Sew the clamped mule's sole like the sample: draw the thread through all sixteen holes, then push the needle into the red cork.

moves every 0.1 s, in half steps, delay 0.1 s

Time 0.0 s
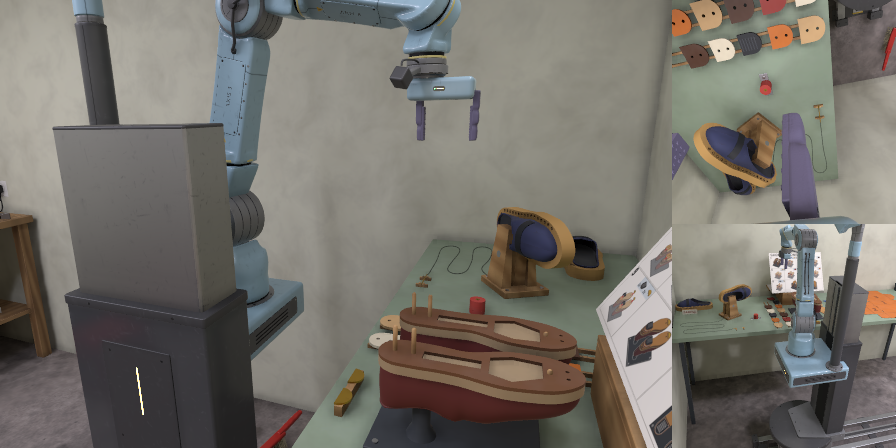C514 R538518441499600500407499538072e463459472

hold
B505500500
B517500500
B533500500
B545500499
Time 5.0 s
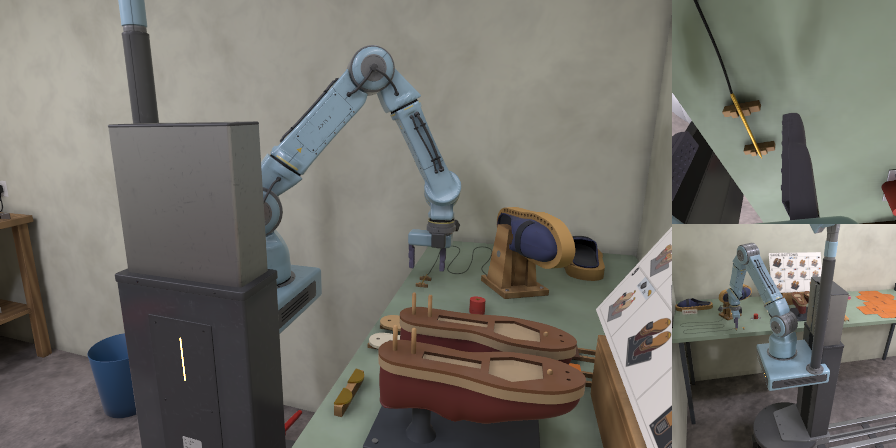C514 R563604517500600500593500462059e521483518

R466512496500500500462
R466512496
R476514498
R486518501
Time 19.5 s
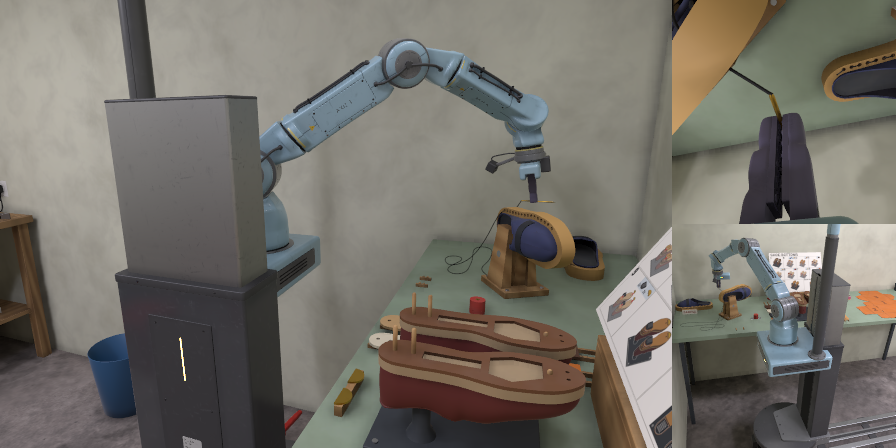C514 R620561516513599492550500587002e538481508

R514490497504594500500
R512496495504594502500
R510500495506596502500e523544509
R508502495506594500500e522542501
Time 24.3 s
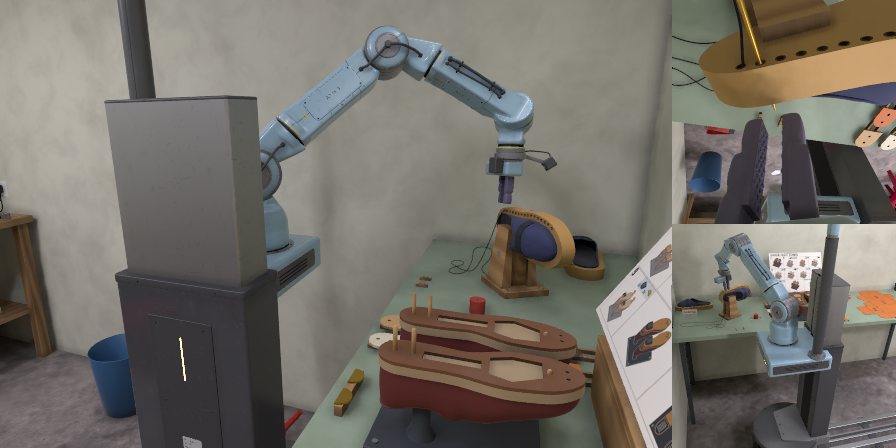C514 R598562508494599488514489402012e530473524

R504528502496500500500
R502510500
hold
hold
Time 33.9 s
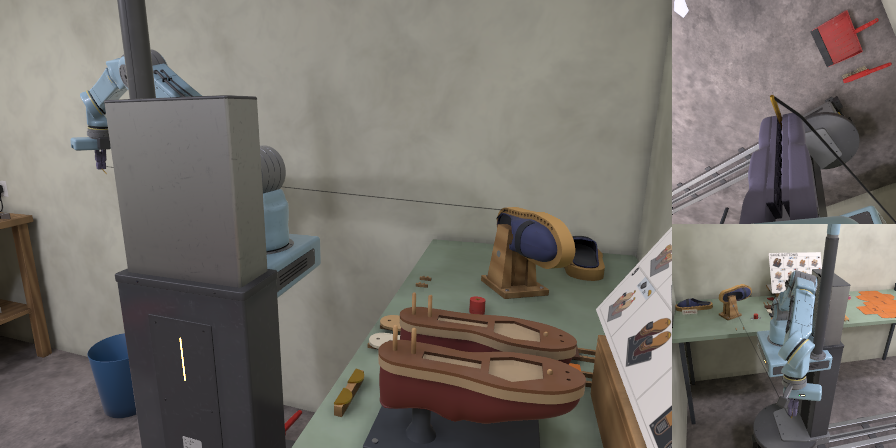C514 R312545607486598510570503571002e382478548

R428494505505494508500
R448496505504494506500
R470498502
R488500501502498502500
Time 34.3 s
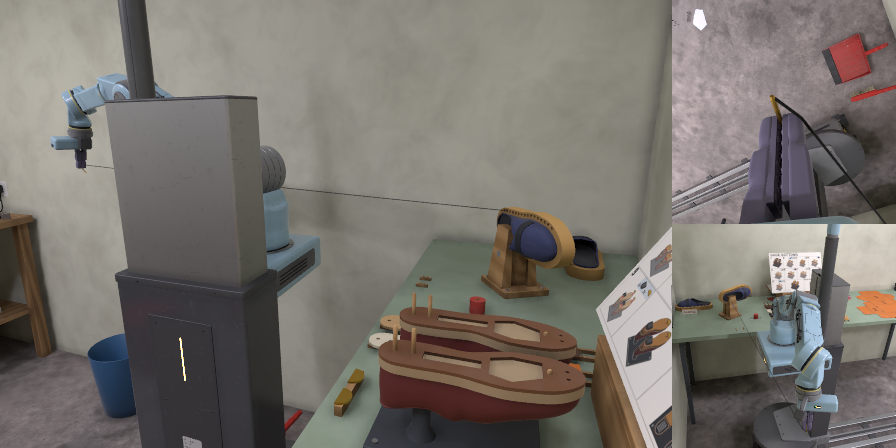C514 R298545608481597512567504574002e373495552

hold
R496498500
hold
hold
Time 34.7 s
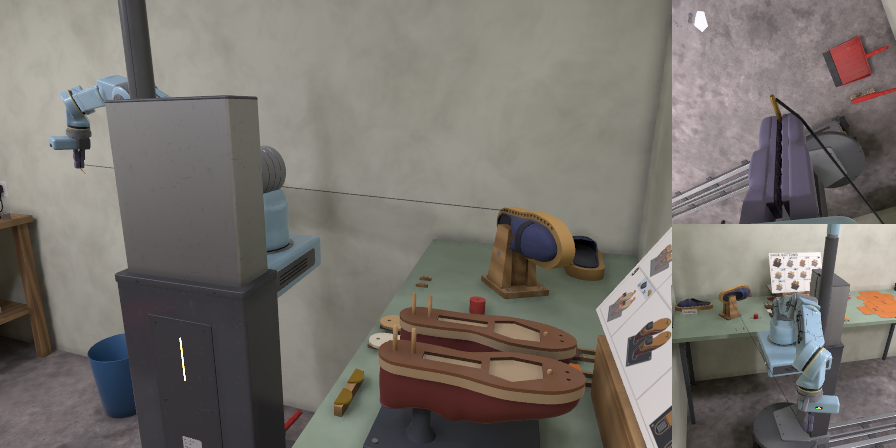C514 R298544608480597513567504574002e373495552

R500500502
R516502501500498498500
R536502498498496498500
R560500496496496496500
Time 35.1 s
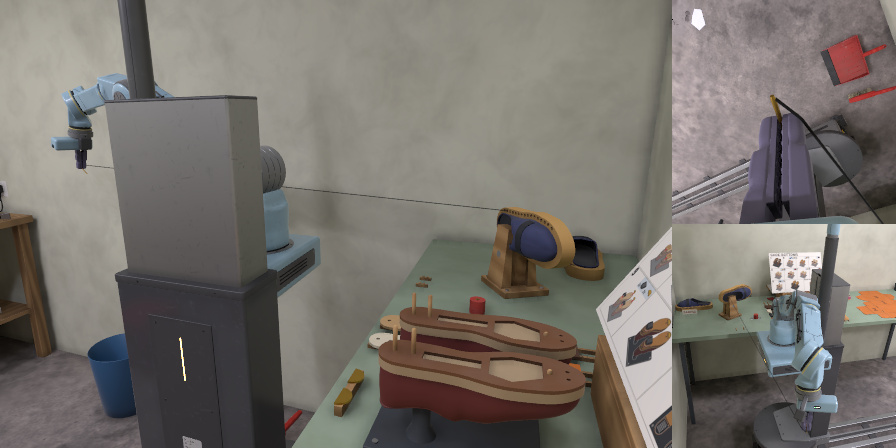C514 R301545608481597512566503575002e375490551

R582502495495494492500
R605504495495492490500
R621506492493492490500
R627504490493492488500
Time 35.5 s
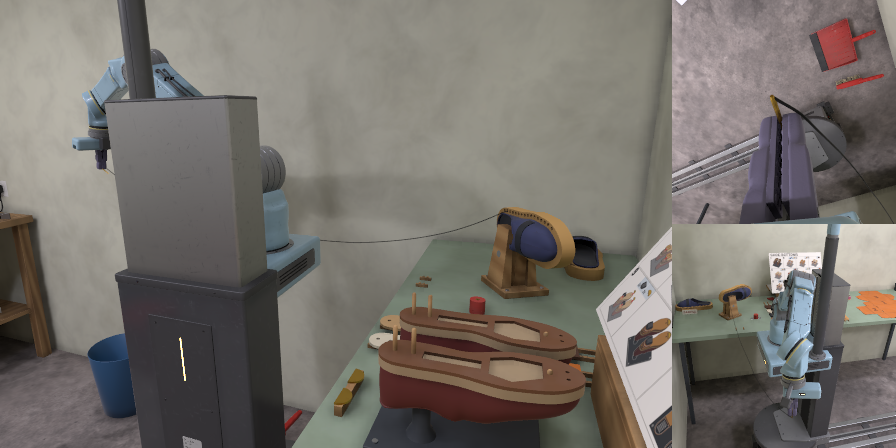C514 R319546606486599508562502578002e383478548

R631506490493490486500
R629506492493490486500
R633506492493490488500
R635506492495490490500
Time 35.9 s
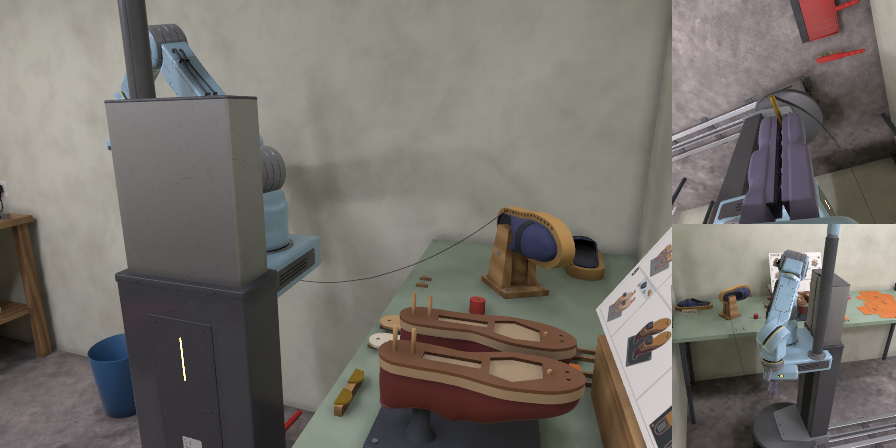C514 R351547604495600502556501583002e399461546

R633504490497490490500e568454494
R633504492498490494500
R631506492498490498500
R631506492498490498500
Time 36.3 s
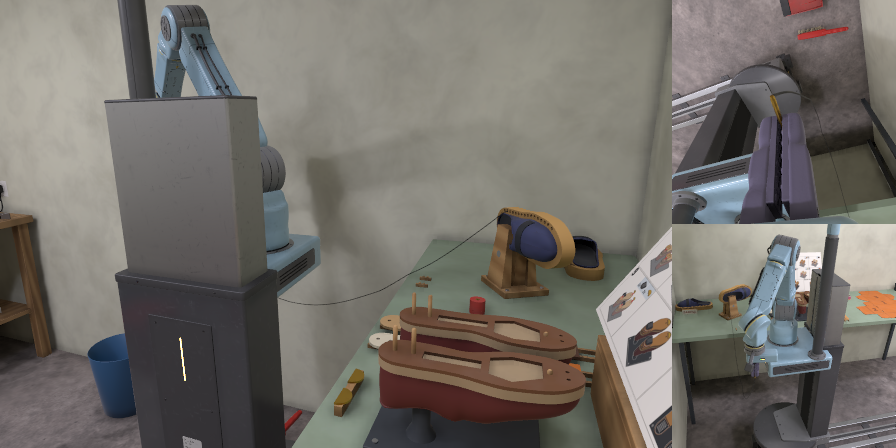C514 R376548602499600500550500587002e411453544

R633506492500490498500
R631506492500490498500
R633506490500490498500
R633506490500490500500
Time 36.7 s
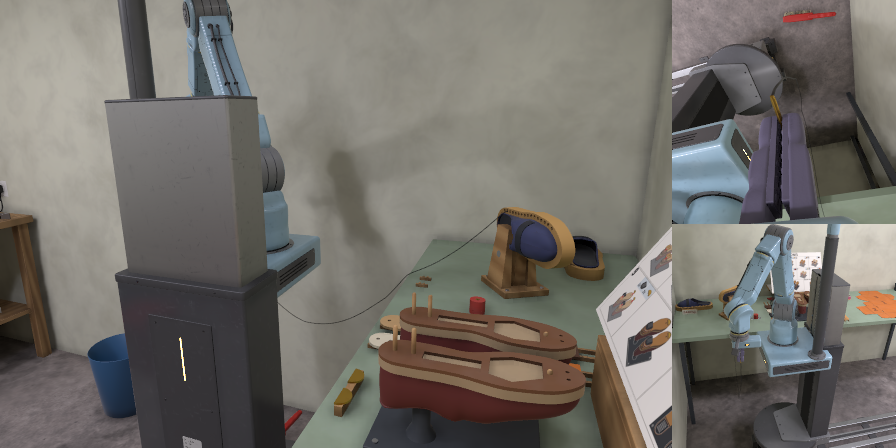C514 R404549600500600500543500590002e425446542

R631506490500490500500
R629506492500490498500
R631506492500490498500
R631504492500490498500
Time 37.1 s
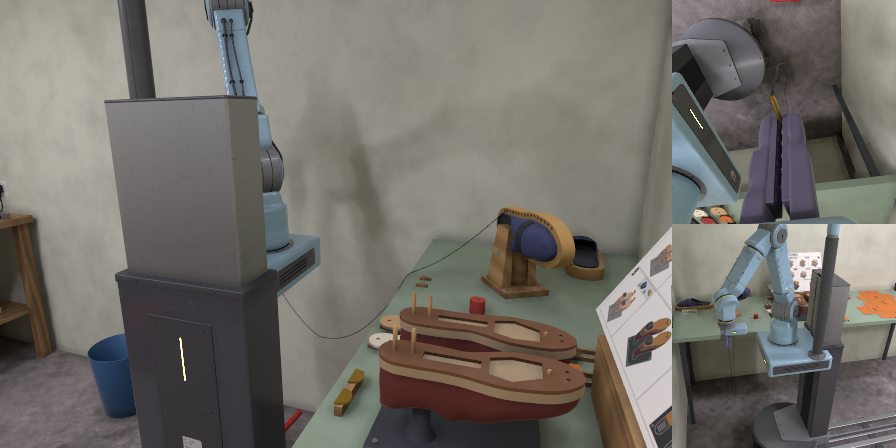C514 R436551598500600501535500594002e441442540

R629506490498490498500
R629506490498490500500
R631506488500490500500
R628506480500490498500
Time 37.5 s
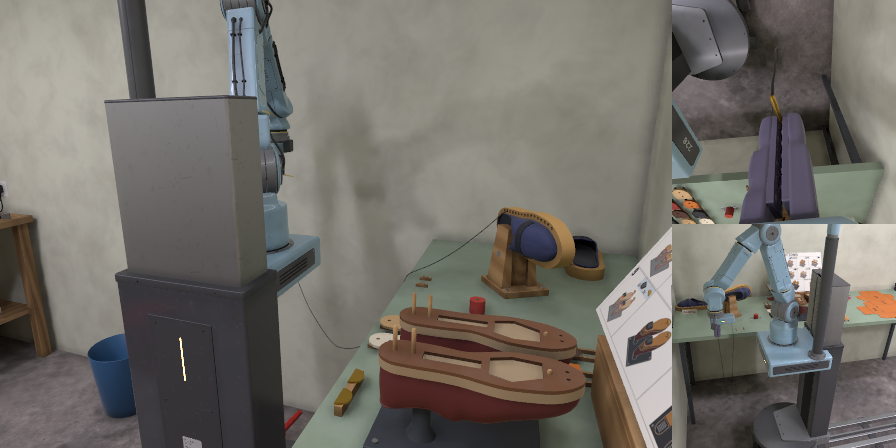C514 R461552596499600500528501596002e448442541

R624506472500490498500
R625506464500490498500
R621506453500490500500
R614504443500490500500
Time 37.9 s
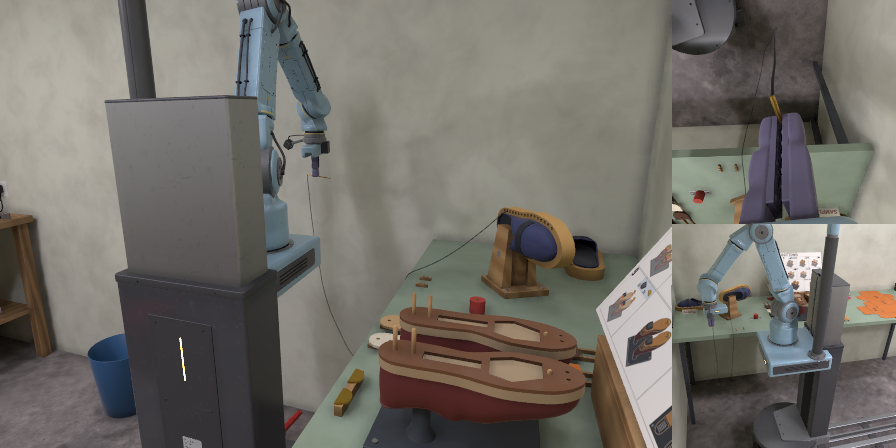C514 R488553589500600500521500598002e459442541

R610504435500490498500
R607506427500488498500
R601506418498488498500
R594506410498490498500
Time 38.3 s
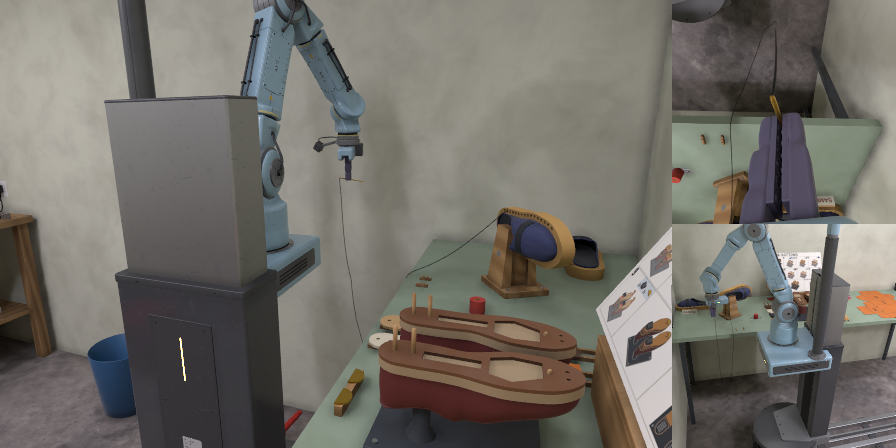C514 R515554572500600500511500599002e472442538

R586506405500490500500
R582506401500490500500
R580506399498490498500
R578506399498490498500
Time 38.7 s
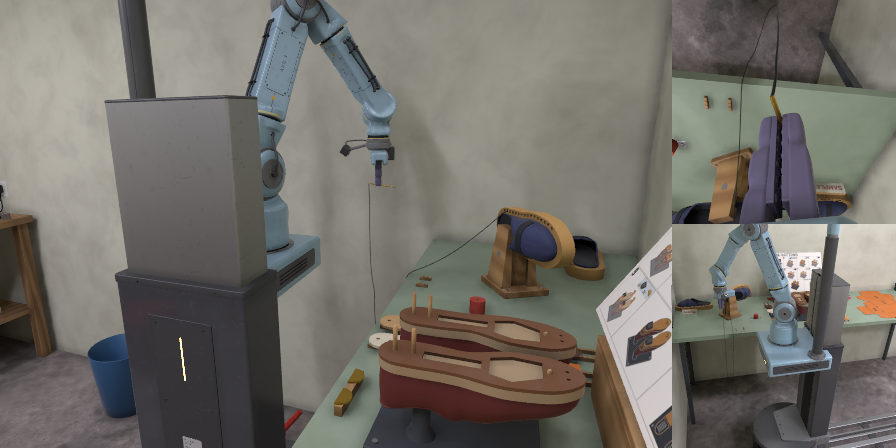C514 R533556551500600500504500600002e482443533

R581504395498490498500
R579504395498490498500
R579506395498488496500
R579506397498488494500
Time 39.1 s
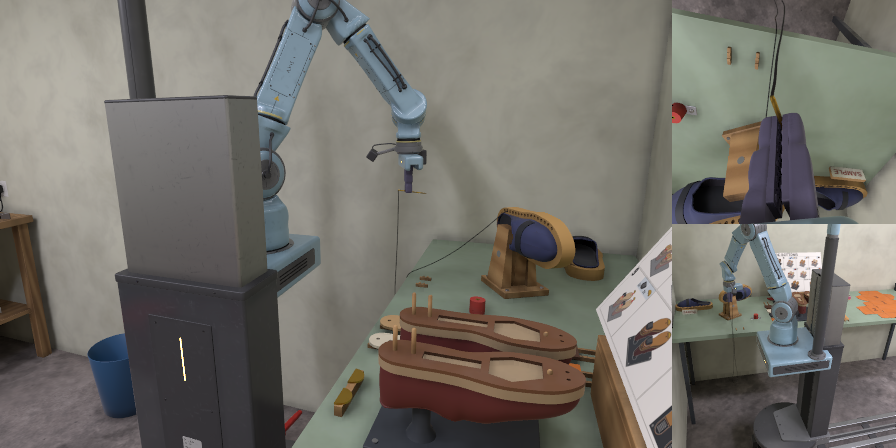C514 R548557531501600500497500600002e491445529

R578506399497490492500
R584508403497492490500
R589514415497492490500
R589524448497494488500
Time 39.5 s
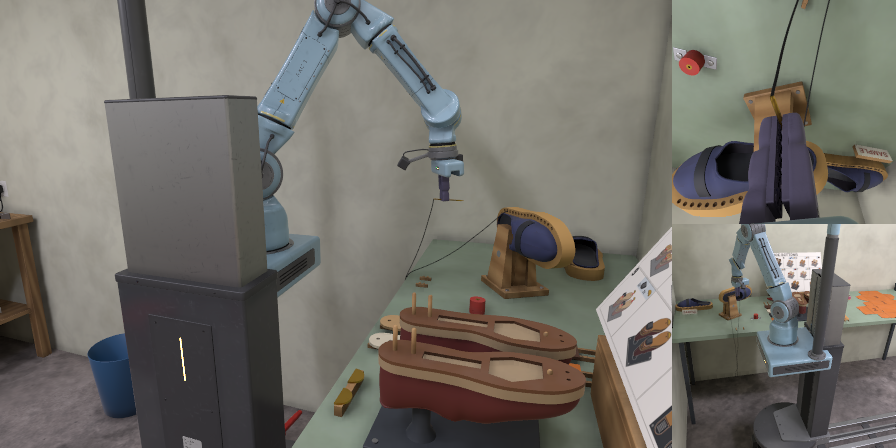C514 R569559507507600498489503599002e507452519

R585530481497498486500
R576528503497500488500
R560520510
R539510510500500496500
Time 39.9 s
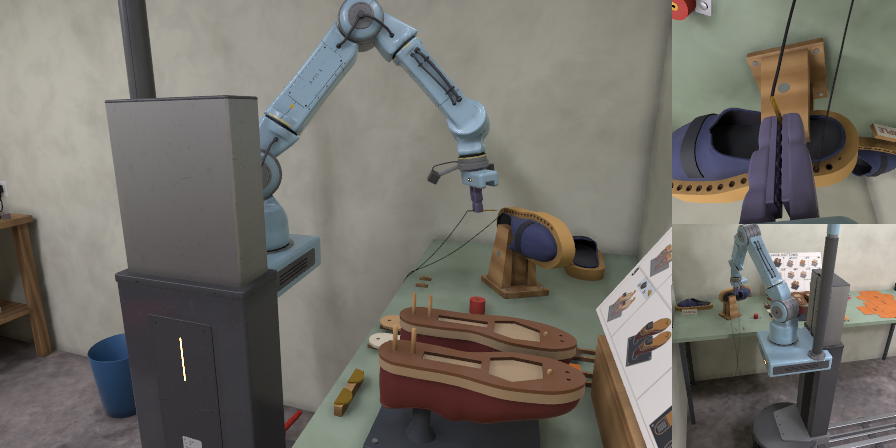C514 R585565505515599496488505599002e518459519

R524504505
R510500503
R504500502
hold
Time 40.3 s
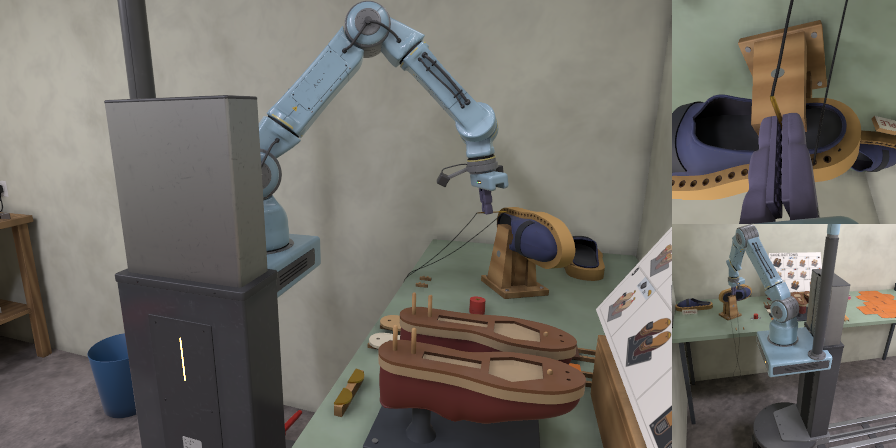C514 R588565505516599497488505599002e520461519

hold
hold
R504500502
R510500503
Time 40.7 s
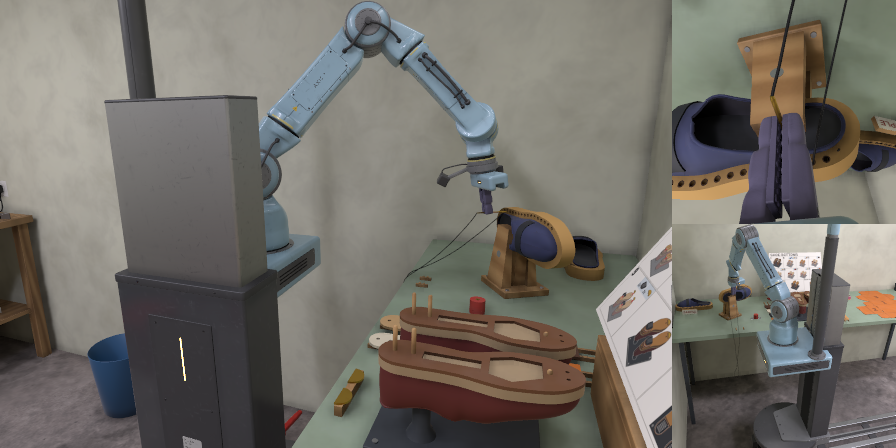C514 R589565506516599497488505599002e520461520

R512502503
R512502501
R508500501
hold
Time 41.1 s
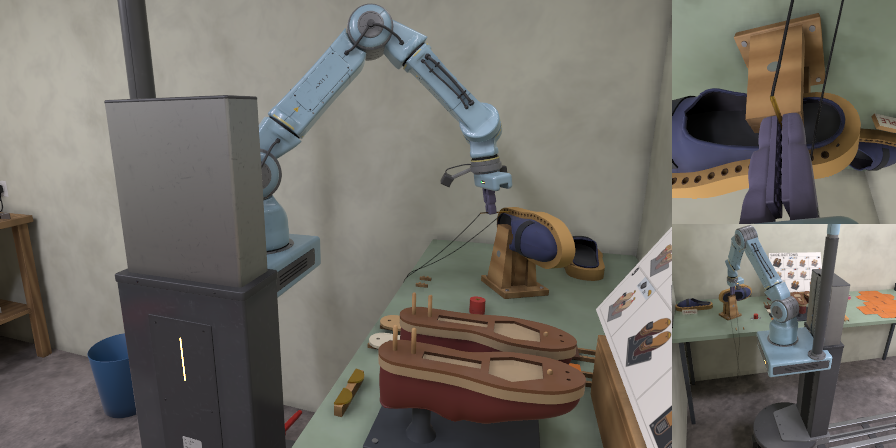C514 R591566506516599497488505599002e521463520

hold
hold
R516500503
R532500504
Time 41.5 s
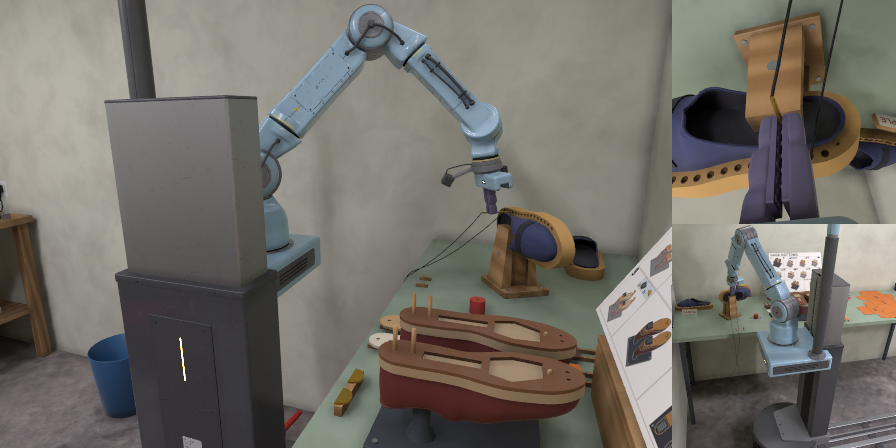C514 R591565506516599497488505599002e521462520

R538500504
R536500504
R526500504500500498500
R514500501
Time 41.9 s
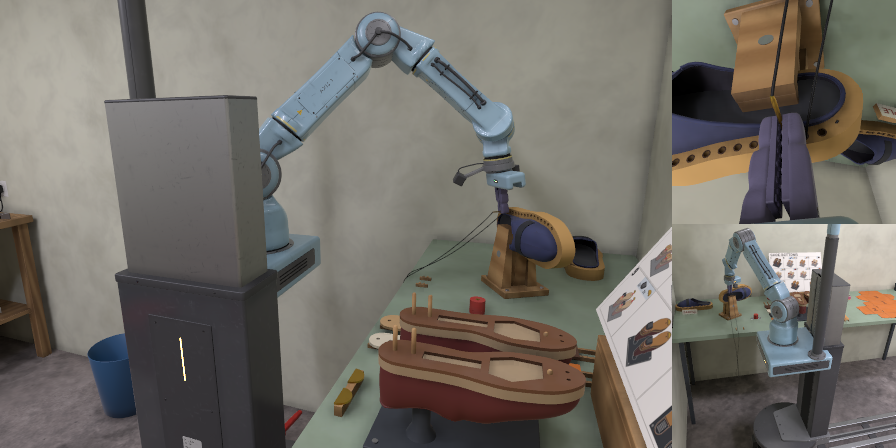C514 R599566507516599497488505599002e526467521

hold
R500500500500500500510
R500500500500500500506
hold
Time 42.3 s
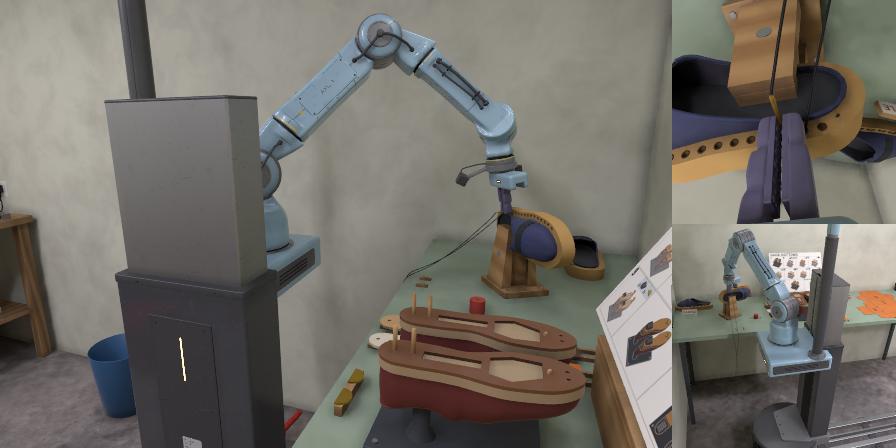C514 R600566507516599497488505599012e526467520

hold
R500498502
R496482504500500504500
R498466506501500508500
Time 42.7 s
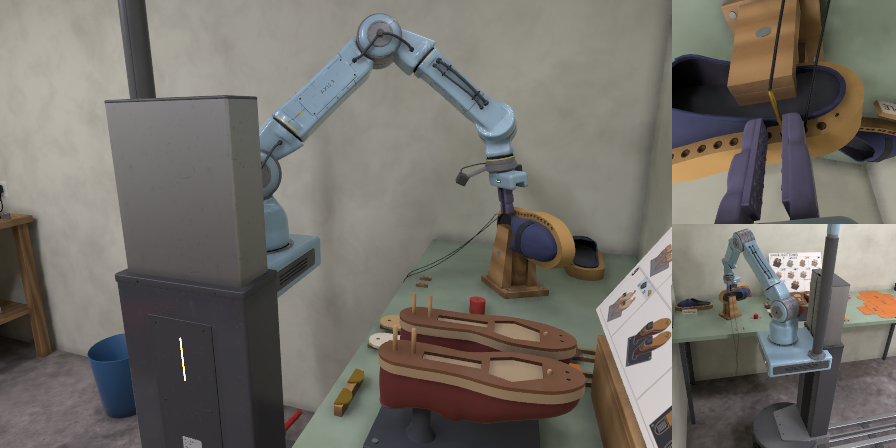C514 R600564507515599497488505599012e525467521

R522470507501498510500
R550488509503498510500
R565502510503500508500
R560508508504500504500
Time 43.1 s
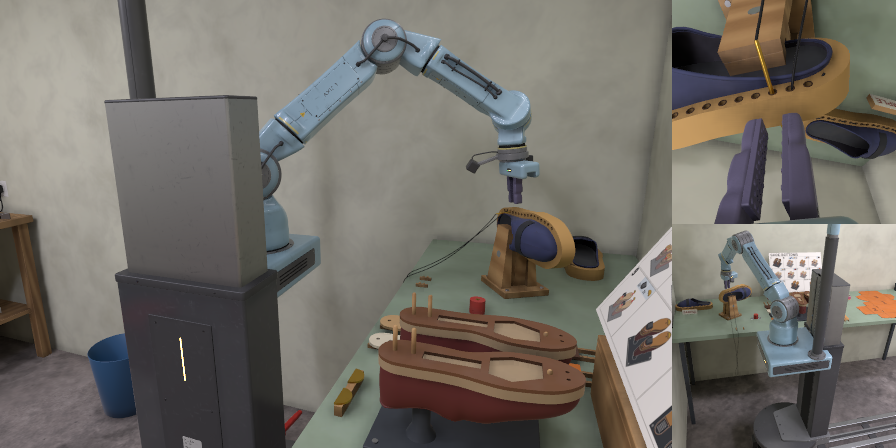C514 R608560509508600499487502599012e531473520

R534524504504500500500
R506538500
R494526500
R498508500502500500500
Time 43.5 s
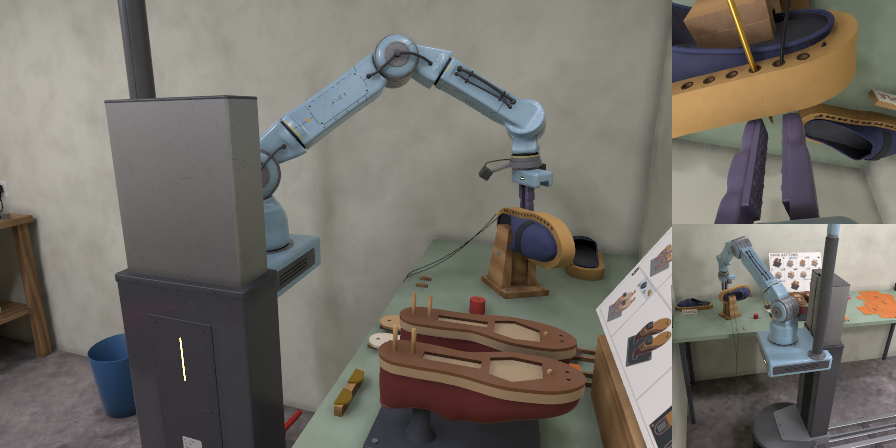C514 R612566510508600501487500599012e535478519

hold
hold
hold
hold
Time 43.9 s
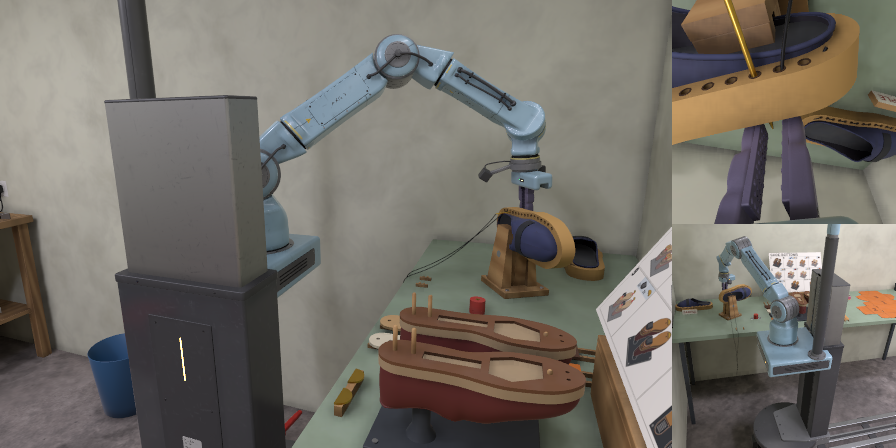C514 R612566510508600501487500599012e536478519

R498500494
R497500492500500500488
R498500494
hold
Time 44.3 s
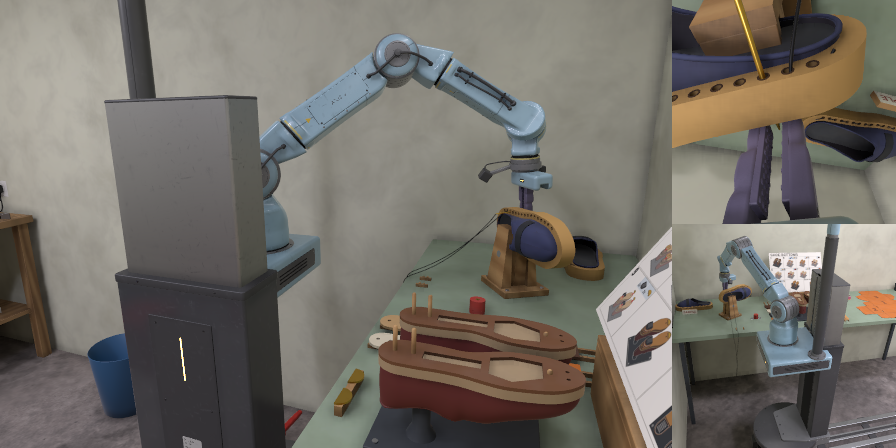C514 R612566509508600501487500599004e535478518

R500500500
hold
hold
R502500500
R514500503
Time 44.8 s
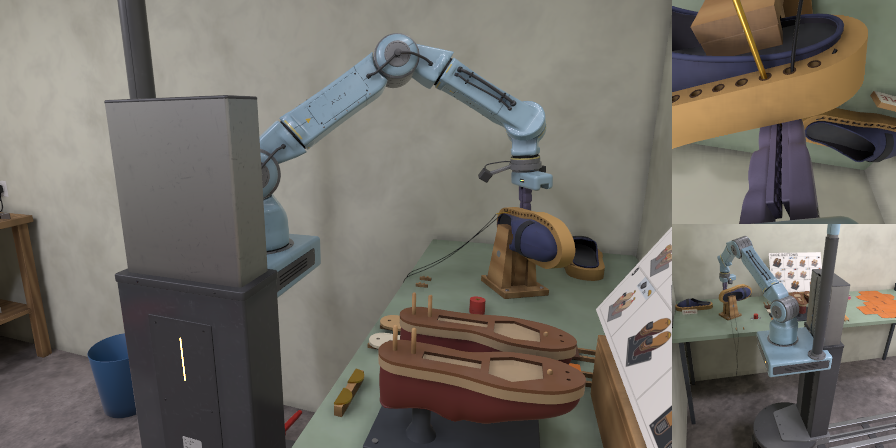C514 R612566509508600501487500599002e535478518

R528502504
R544502505
R552504505
R542506507
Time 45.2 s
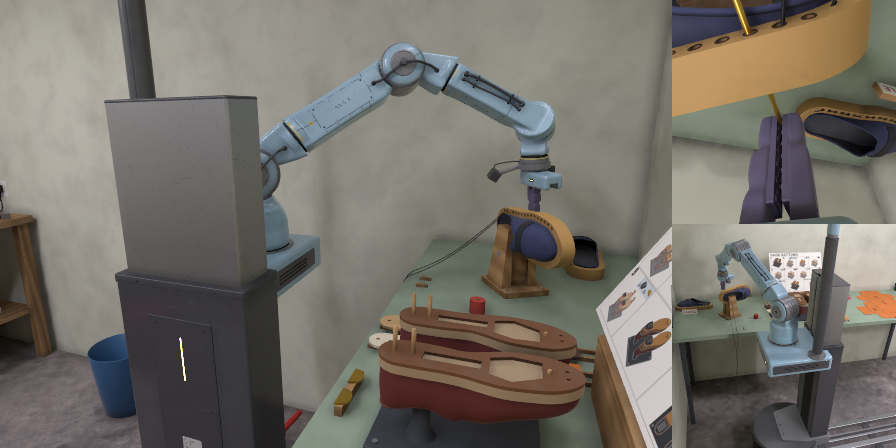C514 R620566510507600501487500599002e541486518

R524508503
R508504501
R502502500500500498510
R500502500500500498506
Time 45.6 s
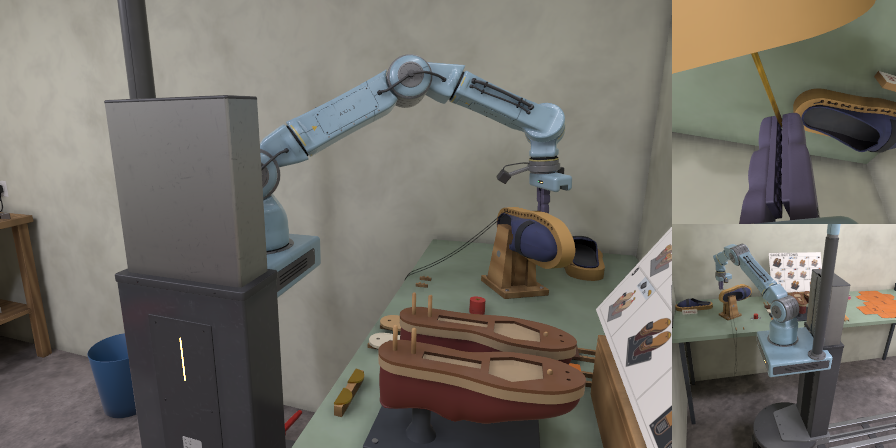C514 R623567510508600501487500599002e543489518

R500502500500500500500
hold
R498498500
R488494501500500502500
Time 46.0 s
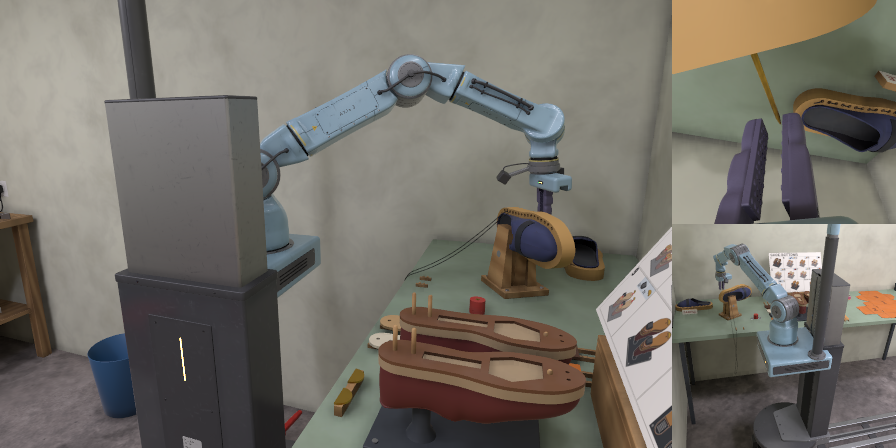C514 R623567510508600501487500599012e543489518

R476492500500500504500
R460494497498500506500
R448498495498500508500
R456500493500500506500
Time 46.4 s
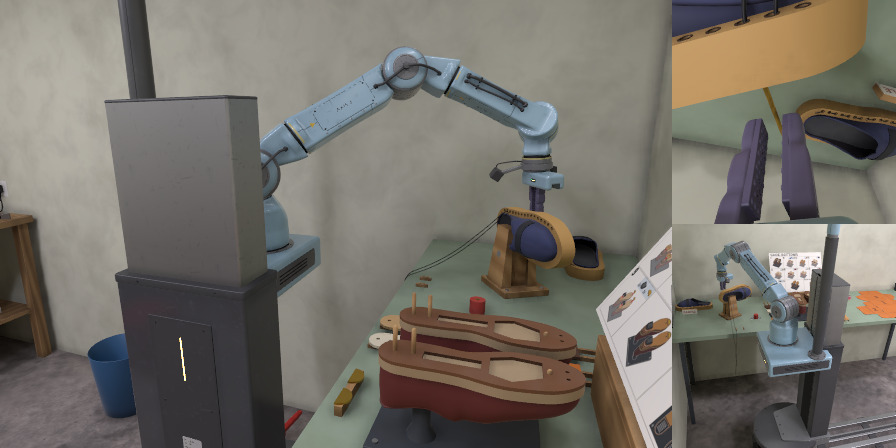C514 R617566510504600500487500599012e540485519

R474500492500500504500
hold
hold
hold
